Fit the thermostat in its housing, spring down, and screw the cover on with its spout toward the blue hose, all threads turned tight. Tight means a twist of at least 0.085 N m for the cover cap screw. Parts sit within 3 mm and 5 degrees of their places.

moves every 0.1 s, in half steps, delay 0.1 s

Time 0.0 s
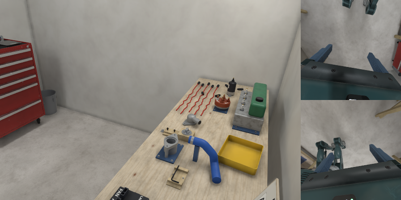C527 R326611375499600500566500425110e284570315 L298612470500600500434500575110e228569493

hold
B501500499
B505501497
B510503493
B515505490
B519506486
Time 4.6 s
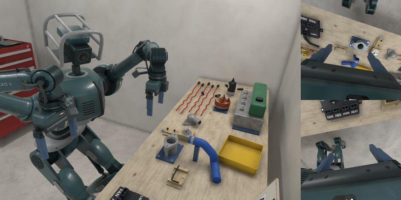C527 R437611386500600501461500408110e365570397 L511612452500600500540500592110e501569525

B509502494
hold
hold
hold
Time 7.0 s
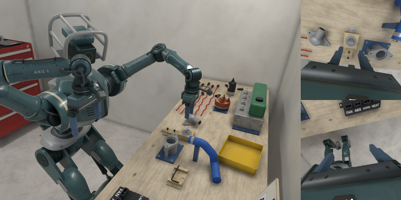C527 R450611414500600500459500409110e378564396 L555645496500600500455500411048e519580561

hold
hold
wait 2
L501498499
hold
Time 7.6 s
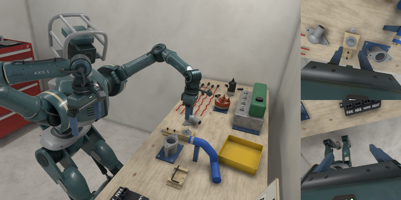C527 R450611414500600500459500409110e378564396 L555646496500600500456500410048e519580560

hold
hold
L500512500
L499528501
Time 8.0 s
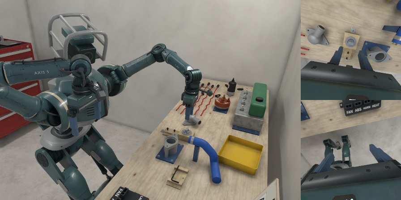C527 R450611414500600500459500409110e378564396 L555645495500600500455500410048e519580560

L499552501500498500500
L499566501e519540509
L499570501
L499562501
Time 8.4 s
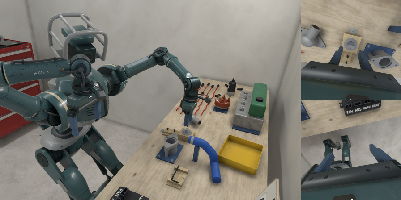C527 R450611414500600500459500409110e378564396 L554657496500600501456500410048e521585561

L499548501
L500534500
L500520500
L500512500
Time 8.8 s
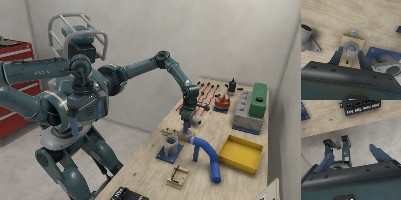C527 R450611414500600500459500409110e378564396 L554666496500600500456500410048e523590561

hold
hold
hold
L500500500500500500460
L500500500500500500460
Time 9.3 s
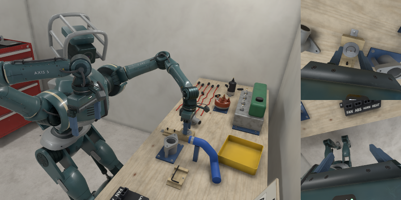C527 R450611414500600500459500409110e378564396 L554667496500600500456500410048e524591561

L500500500500500500460
L500500500500500500464
hold
hold
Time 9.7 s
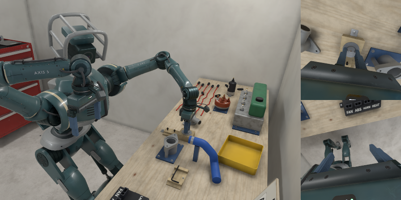C527 R450611414500600500459500409110e378564396 L554667496500600500456500410025e524591561

L500496500
L500490500
L501474499
L501452499
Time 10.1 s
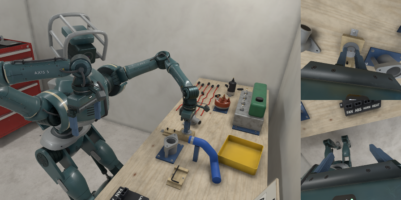C527 R450611414500600500459500409110e378564396 L554665496500600500456500410024e523590561

L498432496
L493422493
L482426476
L463444451
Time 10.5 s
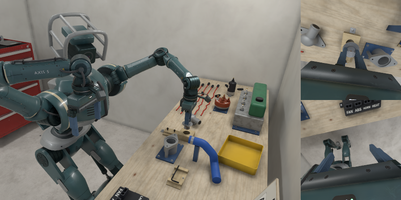C527 R450611414500600500459500409110e378564396 L553652495500600500456500410024e522586562

L448466430500500500500e490472451
L438484416e491476438
L434496412e493484432
L434500412e492490431
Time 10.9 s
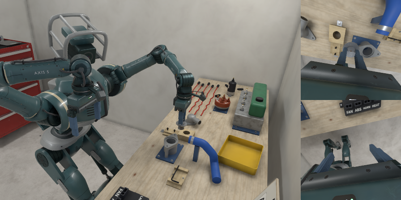C527 R450611414500600500459500409110e378564396 L540645477500600501456501410024e519580548

L446506428e492496442
L462512450e495500458
L477514472
L491512489
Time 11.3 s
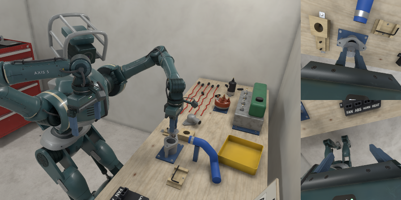C527 R450611414500600500459500409110e378564396 L531647466500600501456501410024e518579539

L500508497
hold
hold
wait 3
L499508501499502501500
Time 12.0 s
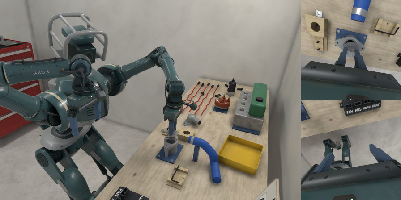C527 R450611414500600500459500409110e378564396 L531648465500600501456501410024e518580538

L496516504500502503500
L498526506502500504500
L499530504503500505500
L499532501503500505500
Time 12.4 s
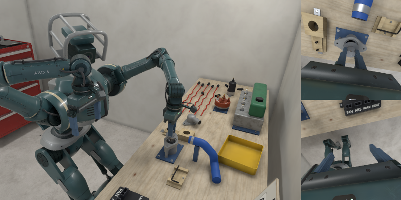C527 R450611414500600500459500409110e378564396 L531653466498600501456500410024e519581538

L500530500503500505500
L500524500
L500514500
L501508499499500499500
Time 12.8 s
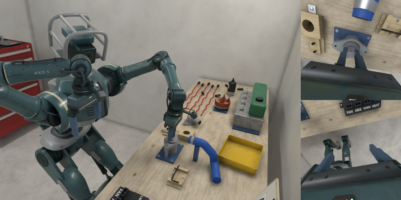C527 R450611414500600500459500409110e378564396 L531658466495600503456500410024e520585536

L503504500498500496500
L503502500498500496500
L500502500497500495500
L500502500497500495500
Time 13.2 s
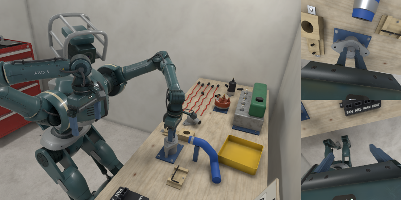C527 R450611414500600500459500409110e378564396 L531659466498600501456500410024e521585537

L499502501498500496500
L500502500500500497500
hold
hold
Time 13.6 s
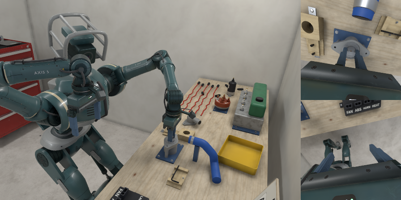C527 R450611414500600500459500409110e378564396 L531659466500600501456501410024e520584537

L500502500500500500540
L500502500500500500540
L500502500500500500540
L500500500499500499540
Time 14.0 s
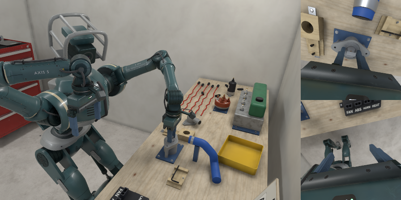C527 R450611414500600500459500409110e378564396 L531660466500600501456501410039e520584537

L500500500499500499536
L500498500500500500500
hold
hold
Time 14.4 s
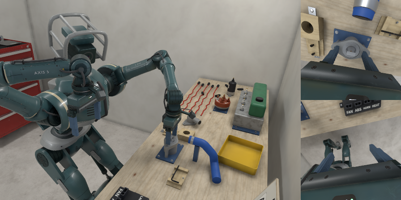C527 R450611414500600500459500409110e378564396 L531660466500600500456501410075e520584538

hold
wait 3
L500496500
L500486500
L505468510500502500500
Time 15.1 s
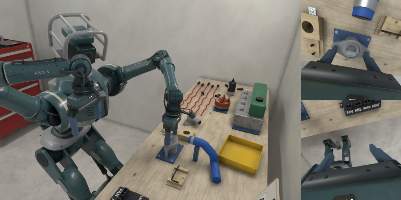C527 R450611414500600500459500409110e378564396 L531659466500600501456501410080e520584537

L514450526500506500500
L527446554500512500500
L542456582500520500500
L553474603500524500500e499498592
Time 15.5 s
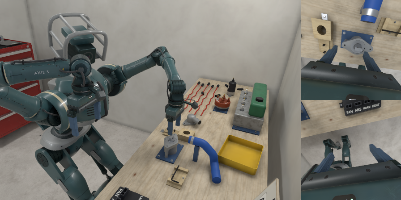C527 R450611414500600500459500409110e378564396 L535649474500600500450500413080e520581544

L560488617500524500500
L560498620501524501500
L561502624503526500500
L563502622503526500500
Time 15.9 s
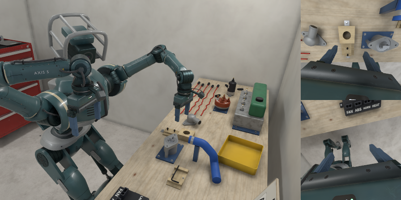C527 R450611414500600501459500409110e378564396 L548647499500600500435500424080e519583565

L561500621500524500500e482524578
L561502621500524500500e482526569
L558502615503524500500e481524558
L549512599503522500500e486524543
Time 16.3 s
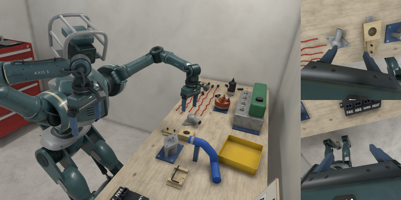C527 R450611414500600500459500409110e378564396 L561647524500600499422500437080e516589582

L534526570500516500500
L521540540500508500500
L508548515
L500546503
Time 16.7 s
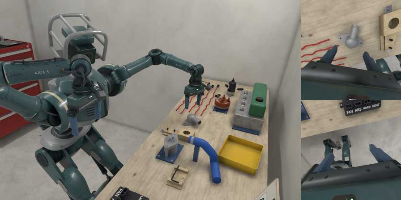C527 R450611414500600500459500409110e378564396 L567653537500600500417500445080e514594590

L499534499e506520502
L501518499e506520502
hold
hold
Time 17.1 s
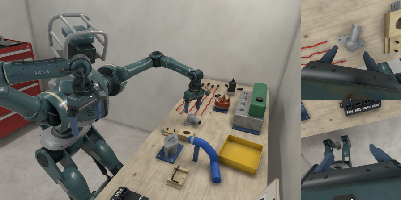C527 R450611414500600500459500409110e378564396 L567659537500600500416500445080e515598590

hold
L501506499500502500500
L500516497
L500530494
L501542493
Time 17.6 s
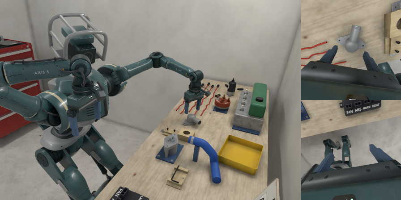C527 R450611414500600500459500409110e378564396 L567661537500600500416500446080e515599590

L501548496
L503548497
L501542499
L500534500
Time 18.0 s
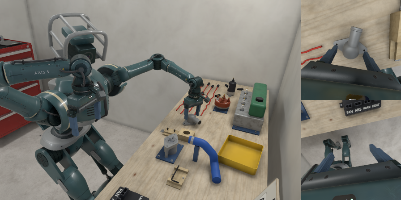C527 R450611414500600500459500409110e378564396 L568670535500600500416500446080e517602589

L500522500
L500512500
L500504500
hold
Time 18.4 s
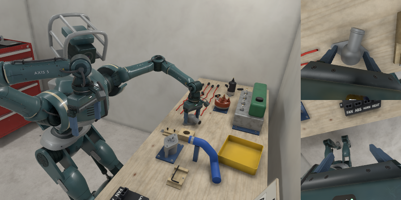C527 R450611414500600500459500409110e378564396 L568676535500600500416500446080e518604589

hold
L500500500500500500460
L500500500500500500460
L500500500500500500460
L500500500500500500460
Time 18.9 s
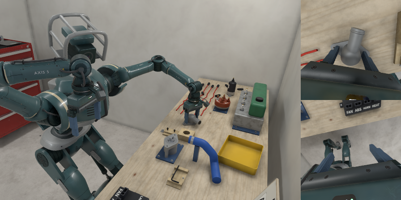C527 R450611414500600500459500409110e378564396 L568676535500600500416500446065e518604589

L500500500500500500460
L500500500500500500490
L500496500500500500490
L500490500500500500490
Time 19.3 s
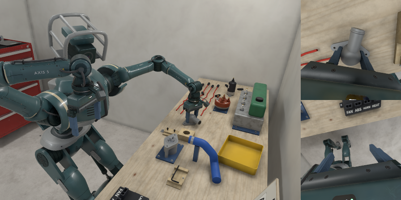C527 R450611414500600500459500409110e378564396 L568676535500600500416500446052e518604589

L500476500
L500454500
L500432497e492470501
L500420497
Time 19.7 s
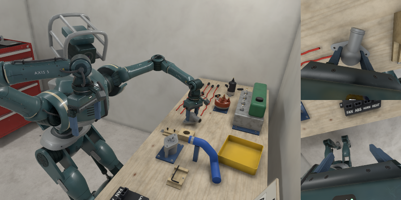C527 R450611414500600500459500409110e378564396 L568669536500600500416500446052e516601589

L495414490500498500500
L487412478500494500500
L476424455500488500500
L461442426500482500500
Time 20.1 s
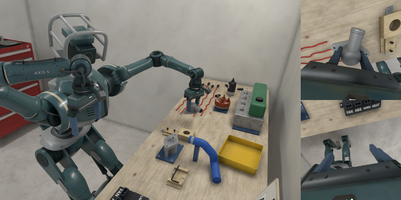C527 R450611414500600500459500409110e378564396 L566651532500600500418500443052e516594587

L450464405500478500500
L444482394500476500500e515468444
L441496389500476500500e514468435
L439500388499476499500e514470427
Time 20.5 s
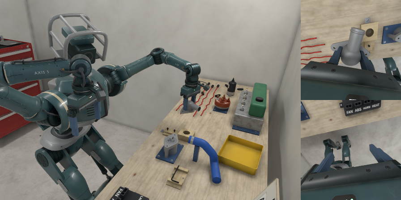C527 R450611414500600500459500409110e378564396 L557645515500600500427500432052e518589579

L438500386497476500500e512476423
L439498388497474500500e509478417
L441498389499474501500e504480410
L441498389499476501500e500482404
